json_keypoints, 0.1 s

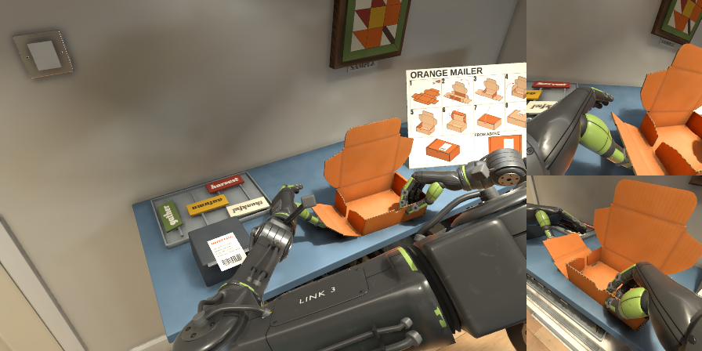R 386 -67 49, 5 49 -87, 96 23 19, 0, tips 19 41 124, 26 55 125, 4 50 124, -12 46 119, -25 51 109. L 491 155 67, 16 -81 -56, -97 -2 -25, 96, tips 15 13 123, 21 -106 124, 4 -106 125, -13 -107 122, -28 -104 102. Base. Camera -55 514 620, 75 -33 -58, -42 -90 -4
{"right": {"points": [379.2, -125.7, 153.5, 376.2, -69.5, 47.0, 395.3, -64.9, 50.8], "thumb": [18.6, 41.1, 123.9], "index": [26.0, 55.5, 125.5], "middle": [4.4, 49.7, 123.8], "ring": [-11.7, 45.8, 119.2], "little": [-25.1, 51.0, 109.4]}, "left": {"points": [471.5, 252.3, 133.5, 435.0, 153.4, 51.8, 547.2, 155.8, 81.3], "thumb": [14.5, 12.7, 122.7], "index": [20.7, -106.1, 124.0], "middle": [4.1, -106.2, 124.9], "ring": [-12.5, -106.8, 121.9], "little": [-28.0, -104.2, 102.3]}, "base": [0.0, 0.0, 0.000]}

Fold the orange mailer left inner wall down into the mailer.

{"right": {"points": [378.9, -125.9, 146.4, 374.1, -68.7, 40.6, 393.2, -64.1, 44.0], "thumb": [14.5, 70.0, 110.0], "index": [20.0, 39.5, 118.5], "middle": [4.6, 44.1, 120.8], "ring": [-11.7, 45.7, 119.1], "little": [-32.3, 50.8, 109.4]}, "left": {"points": [472.0, 252.6, 133.4, 435.6, 153.8, 51.7, 547.8, 156.3, 81.0], "thumb": [16.5, 11.7, 122.7], "index": [20.6, -106.2, 124.2], "middle": [4.1, -106.3, 124.9], "ring": [-12.6, -106.9, 121.9], "little": [-28.5, -104.8, 101.8]}, "base": [-0.1, 0.0, 0.000]}
